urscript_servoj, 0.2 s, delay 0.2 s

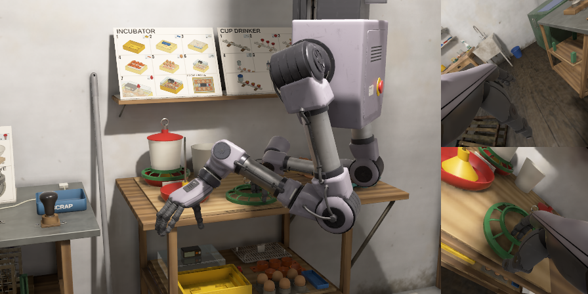R joints -16 7 110 -21 -69 51, 376 -374 41, 1 -1 -100, 72 -69 1, 56, tips 15 12 124, 24 83 125, 5 83 125, -11 40 66, -27 38 60. L joints -21 -7 139 147 83 -138, 350 226 125, 12 1 -99, -62 -78 -8, 96, tips 15 12 123, 26 -105 124, 5 -106 125, -16 -106 122, -40 -102 103. Torso joints 547. Base. Camera -378 1418 641, 44 -87 -21, -89 -45 0
servoj([-0.2719, 0.1240, 1.9187, -0.3746, -1.1961, 0.8869]) # right
rq_move(106) # right
set_thumb([0.015, 0.012, 0.124]) # right
set_index([0.024, 0.083, 0.125]) # right
set_middle([0.005, 0.083, 0.125]) # right
set_ring([-0.011, 0.040, 0.066]) # right
set_little([-0.027, 0.038, 0.060]) # right
servoj([-0.3725, -0.1289, 2.4177, 2.5623, 1.4440, -2.4038]) # left
rq_move(0) # left
set_thumb([0.015, 0.012, 0.123]) # left
set_index([0.026, -0.105, 0.124]) # left
set_middle([0.005, -0.106, 0.125]) # left
set_ring([-0.016, -0.106, 0.122]) # left
set_little([-0.040, -0.102, 0.103]) # left
set_torso([0.547])
set_base([0.000, 0.000, 0.0000])

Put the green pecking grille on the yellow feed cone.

servoj([-0.2739, 0.1175, 1.8739, -0.3874, -1.1502, 0.9046]) # right
rq_move(102) # right
set_thumb([0.015, 0.010, 0.124]) # right
set_ring([-0.011, 0.040, 0.067]) # right
